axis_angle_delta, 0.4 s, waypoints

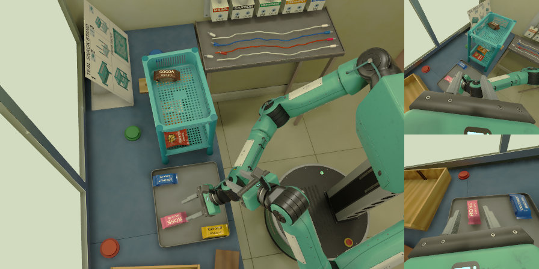R 780 6 117, 82 6 -57, 7 -100 0, 54. L 633 25 444, 39 -64 -66, -89 -46 -9, 45. Base. Camera 832 318 1433, -12 -42 -90, -98 22 3

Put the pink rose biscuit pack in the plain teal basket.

right position: 4.1 0.1 -5.0
left position: 0.0 -0.1 0.0; rotation: 0.53 -0.82 -0.19 0.4
base: 0.0 0.0 0.0
